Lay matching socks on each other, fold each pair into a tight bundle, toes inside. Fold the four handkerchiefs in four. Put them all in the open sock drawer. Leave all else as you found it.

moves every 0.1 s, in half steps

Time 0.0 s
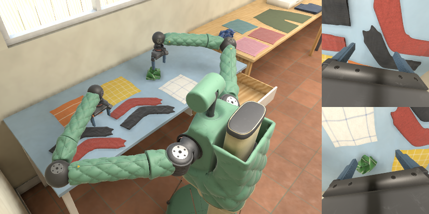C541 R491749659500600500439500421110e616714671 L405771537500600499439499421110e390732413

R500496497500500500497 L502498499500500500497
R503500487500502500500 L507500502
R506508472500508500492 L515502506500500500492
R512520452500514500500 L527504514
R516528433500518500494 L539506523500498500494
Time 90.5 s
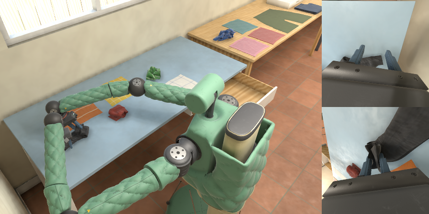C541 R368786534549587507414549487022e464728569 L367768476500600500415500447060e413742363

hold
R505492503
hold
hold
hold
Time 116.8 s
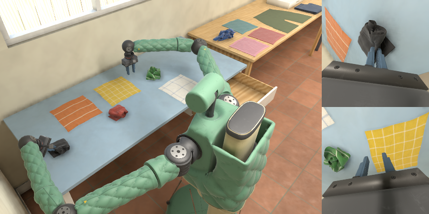C541 R440762654500600501426501433038e566716669 L339790498522581554469558425007e408745370

L505492506
L505490506501500502510
L505492506
L505492503
hold
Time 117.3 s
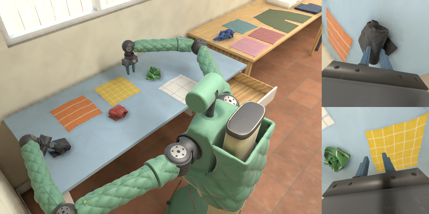C541 R440762654500600501426501433038e566715669 L340789499522581554469558425026e408745370

hold
L499490493
L497482484
L494468477
L492458478498500501500
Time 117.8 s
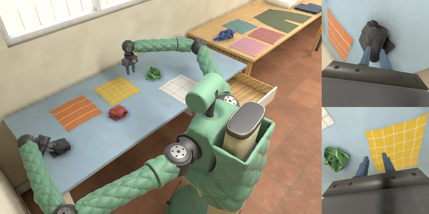C541 R440762654500600501426501433038e566715669 L339786496522581554469558425026e409744369

L496458485493504503500e490486516
L499464496483510508503e479478532
L503468503478514510500
L503470507476516512505
L502468509476516512500
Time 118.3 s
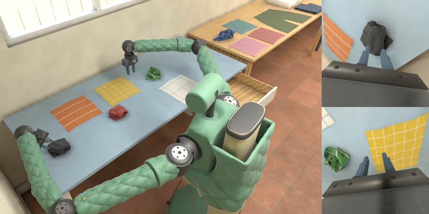C541 R440762654500600501426501433038e566716669 L338778495520589541459546421031e406740373

L503466513476516512500
L503472513482512509500
L503478513488510507500
L502486506493504503500
hold
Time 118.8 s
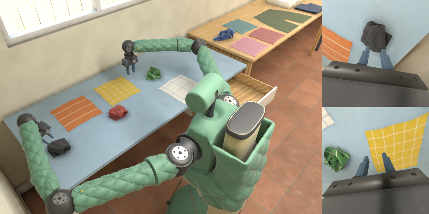C541 R440762654500600501426501433038e565716669 L338773498517595526448531420031e402736380

hold
hold
hold
R492498493498506501500 L502492509500508503500
R479498486498512501500 L502488522497516505500
R464498478500522500500 L499484534495524507500
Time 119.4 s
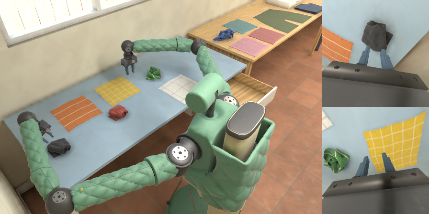C541 R438762653500600500423500436038e564716669 L338772499516596524444529422031e401735383

R452498472500528500500 L500482544495530509503
R449500469500530500500 L499482547495534509500
R449498469501532502500e432494476 L499482547493534511500e473480565
R451498468501532502500e430494474 L499482547494534512500
R451498468501532502500e432496473 L499482547494536512500
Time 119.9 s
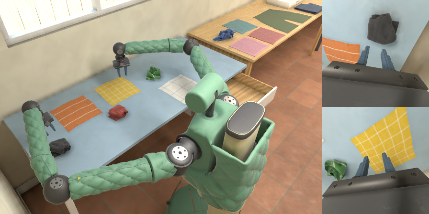C541 R424762645500600500409501459038e550713664 L337768511514598515422520441034e396730395

R451500468500532500500e433500471 L498484545493536511500
R449500469500532500500 L496488547493534511500
R452502469498530501500 L495490545493532511500
R454502468500532503500 L496490547495534509500
R454500468501532502500 L496490547496534511500
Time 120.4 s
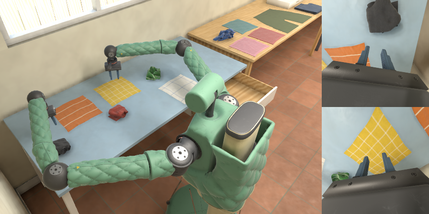C541 R411763637500600500401500486038e536712658 L335766523508599506406510467034e392727409

R454500468501530502497 L498492545494534512500
R455502470500530500500 L495494545493534511500
R454502468500532500500 L495494548493536511503e487490567
R451504468500530500500 L495496551496534508500e489492566
R450504463501530502500 L497498554499536506500
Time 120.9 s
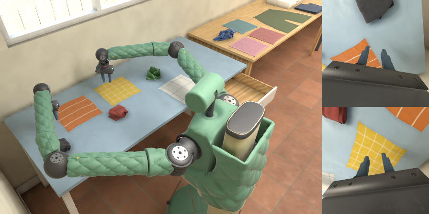C541 R398764629501600500401501514035e523711650 L333765535501600500400501497036e389724421

R449506462500530503500 L496502555500536503500
R447508463500528503500e433510452 L497504557500536500500
R447512463500528500500 L495506558500536500500
R447514460500528500500 L495510558500536500500
R449516462501528502500 L497514557501536502500
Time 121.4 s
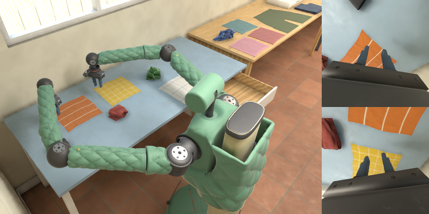C541 R383768619501600500408501539035e509712640 L331768550500600499404501529037e387725436

R451518465501528502500 L496516555501536502500e493510575
R451518462501528502500 L497518557500536503500
R451520462498528501500 L496518555498536501500
R451520462498530501500 L496526555500536500500
R454522465501528502500 L494526553500534500500
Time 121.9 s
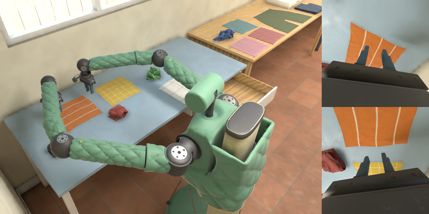C541 R370774610500600500421501561035e496715628 L330774564500600499419501558037e387727450

R463518470501522502500 L497522544501530502500
R475512479501516502500 L498512532501522502500
R490502488 L500504516
hold
R503496500500500500500
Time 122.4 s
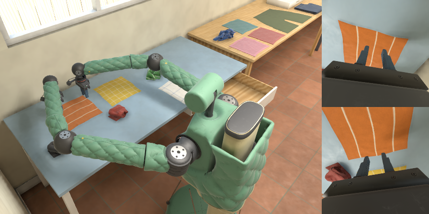C541 R363777605500600501429500570035e490717622 L328778571500600500429500570037e387729457

hold
R503498500
hold
hold
L503496500500502500500
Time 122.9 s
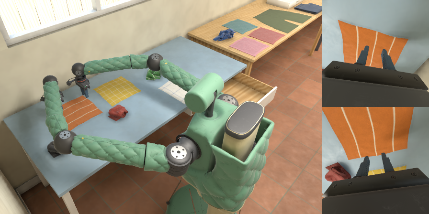C541 R363777605500600500429500570035e490718622 L328778571500600500429500570037e387729457

R506496501
hold
R504496502
hold
hold
R504508499 L504506499
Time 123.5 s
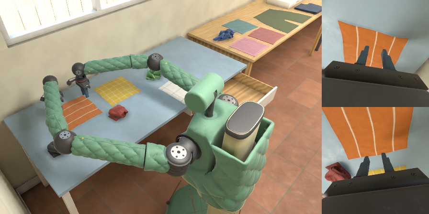C541 R363777606500600500429500570035e490717622 L328778571500600500430500571037e387730457

R504520499 L503518497e499512521
R503534497 L502534496
R505542496500502500500 L502540496
R506550495 L501548494
R505548496 L501546494
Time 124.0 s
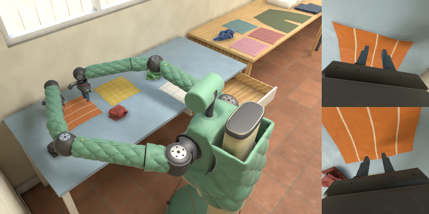C541 R364787605501600501430500571035e490722623 L328787570500600500430500571037e386733456

R503546497 L502548496
R503544497 L502546496
R504538499 L502536499
R504526499 L502526499e500518523
R503512500 L503510500
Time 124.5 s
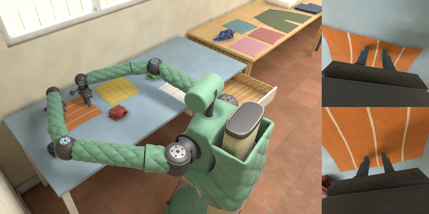C541 R364798604500600501430500571035e489728624 L328799569500600500430500571037e386738455

hold
hold
hold
L503498500
R504500499 L503500500
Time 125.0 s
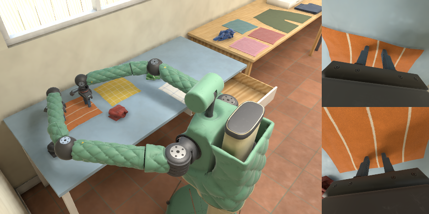C541 R364798604500600501430500571035e489728624 L328799569500600500430500571037e386738455

R504502499 L503502500
R503504500 L503502500500502500497
R503504500 L503504500500502500496
R503504500 L503504500500500500508
R503504500 L503502500500500500503
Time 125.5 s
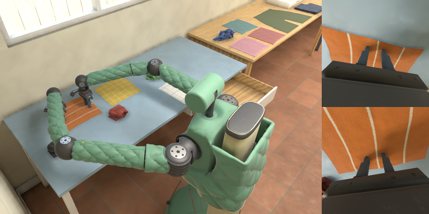C541 R364800604500600500430500571035e489729624 L328800569500600500430500571035e386738456

R503506500
R503504500500500500495 L503504500500500500493
hold
R503504500500500500495 L503502500
hold
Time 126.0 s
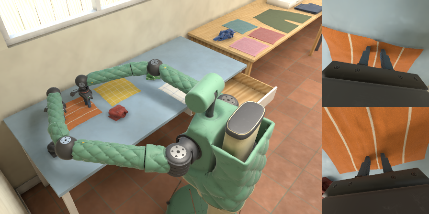C541 R364800604500600500430500571031e489729624 L328800569500600500430500571029e386738456

R503502500500500500494 L503502500500500500496
hold
R503502500500500500495 L503502500500500500494
hold
R503502500500500500495 L502502499500500500495
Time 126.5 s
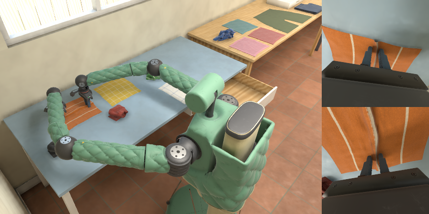C541 R364800604500600500430500571015e489729624 L328800569500600500430500571015e386738456

hold
R503502500500502500492 L502502499500500500492
R503502500500502500492 L503502500500500500493
R504502499500500500495 L503502500500500500495
hold
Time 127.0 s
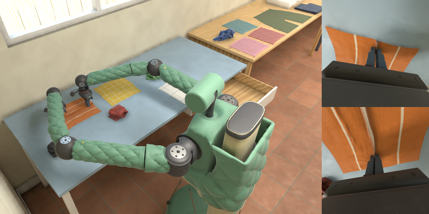C541 R364800604500600500430500571002e489729624 L328800569500600500430500571002e386739456

hold
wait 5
R503490500 L503488497
R503474500 L504472499
R503452500 L504450499
R504436502 L504434499
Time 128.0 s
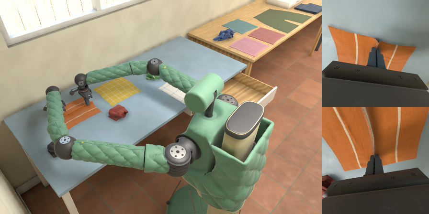C541 R364796604501600500430500571002e490727624 L328795569500600500430500571002e386737455

R504428502 L504428499e505480519
R503428500 L504428499e505478522
R504432499 L504432499e504478525
R504434499 L504434499e504484525
R506430498 L506432498e505482522
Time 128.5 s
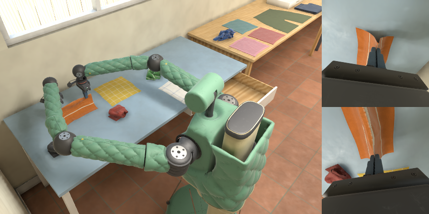C541 R364778604500600500430500571002e491719622 L328778569500600500430500571002e387729456

R509432492 L509432492e504482517
R519440482 L517438483e503486503
R529448472 L527446473e502490486
R537464463 L537462463e501496469
R540472457 L542472456e500502459
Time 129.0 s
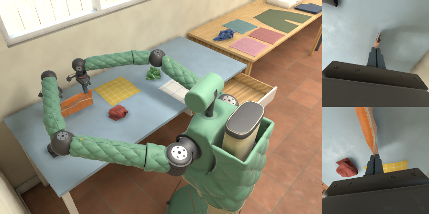C541 R368765600500600500430500571002e494710624 L332765565500600500430500571002e387723449

R544484452 L545484451e499508454
R545490451 L545490451e501508453
R545494451 L546494452e500510456
R547498450 L546496452e502512455
R547500450 L545500451e502514455
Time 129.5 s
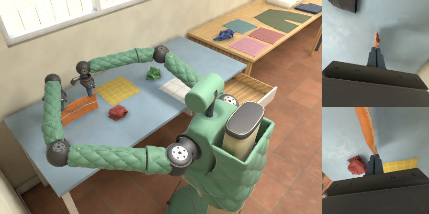C541 R379763586500600500430500571002e500706628 L344763551500600500430500571002e388723433

R546502452 L545502451e504512453
R546504452 L545504451e503516456
R545506454 L545506454e505516458
R538506461 L537506460e505512465
R527504473 L529504472
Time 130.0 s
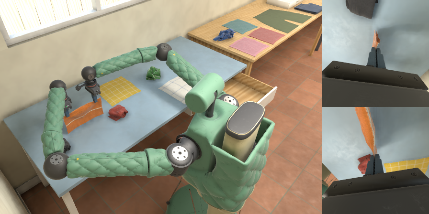C541 R390765574500600500430500571002e503704631 L354764539500600500430500571002e390725418

R516502485 L517500486
hold
hold
hold
hold
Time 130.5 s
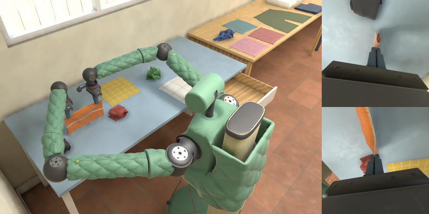C541 R391765572500600500430500571002e504704631 L356765537500600499430500571002e390725416

hold
hold
hold
hold
hold
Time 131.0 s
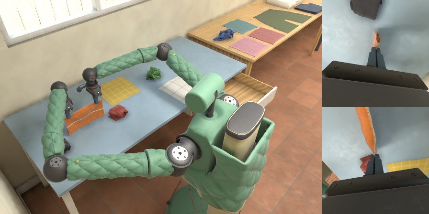C541 R391765572500600500430500571002e504704631 L356765537500600500430500571002e390725416

hold
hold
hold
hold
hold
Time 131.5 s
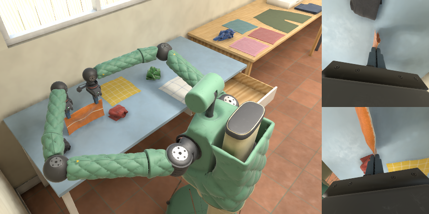C541 R391765572500600500430500571002e504704631 L356765537500600500430500571002e390725416

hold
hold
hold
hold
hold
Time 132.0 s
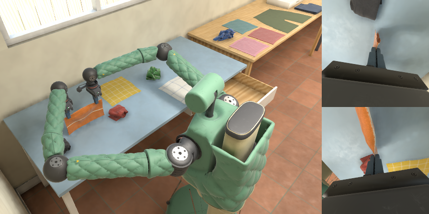C541 R391765572500600500430500571002e504704631 L356765537500600500430500571002e390725416

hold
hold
R504504499 L503504497
R509514495 L508514494
R511522488 L511522488
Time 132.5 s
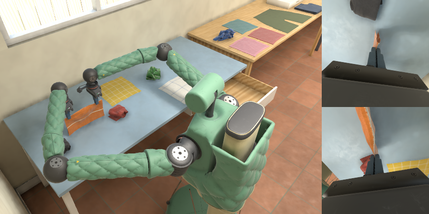C541 R392767572500600500430500571002e504704632 L356767536500600500430500571002e390726415

R515526483501500502500 L516526485501500502500
R516528479503500503500 L518528481503500503500
R518526478505500506500 L518526478507500505500
R520524477506500508500 L520522477508500507500
R521522475506500508500 L521520475508500507500
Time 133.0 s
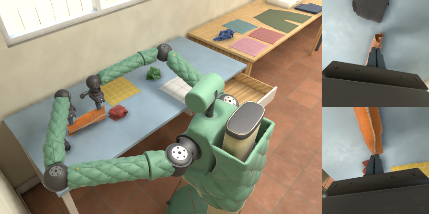C541 R395774567497600503430495571002e504706632 L360774531497600503430495571002e392730407

R522522477505500506500 L521520475505500506500
R522522477508500507500e490500490 L521522475505500506500
R521520475509500508500e490496488 L522520477508500509500
R521518475510500510500e491496489 L522520477510500510500
R524520476509500511500e492500491 L524520476510500510500
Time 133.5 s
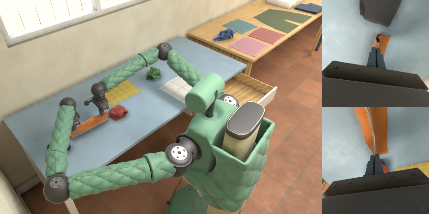C541 R400780561491599509430487571002e504703631 L364780526491599509430487571002e395734396

R524520478509500511500 L522518477510500510500e516514459
R524520478510500510500 L524518478510500510500
R525518480510500510500 L525518480510500510500
R524518478510500510500 L525520477510500510500
R524518478510500510500 L525518477512500511500
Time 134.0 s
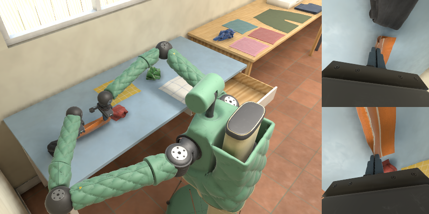C541 R406786554481596519432473569002e504700629 L370786519482596519432474569002e400738384

R524518478510500510500 L524516478512500511500
R526518479510500512500 L524516478510500510500
R526518479510500512500 L525518480509500511500
R525518477512500511500 L526518479510500512500
R525518477512500511500 L526518479512500511500
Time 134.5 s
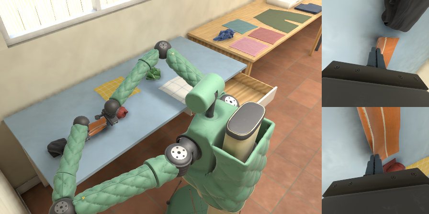C541 R411792549472592528436461565002e502697625 L376792513472592528435461566002e406742373

R525518477510500510500 L524516476510500510500
R525518477509500508500 L524518476509500508500
R525518480508500507500 L525518480506500508500
R522516482505500506500 L522514482505500506500
R516510487504500505500e483502483 L517508486504500505500
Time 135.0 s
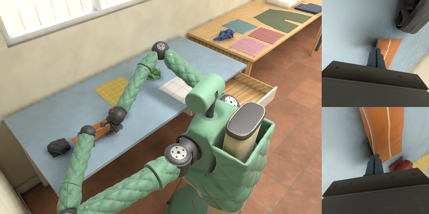C541 R417797543466587535439451562002e498696620 L381797508466587534439452562002e412745364

R509504492
L504500499
hold
hold
hold
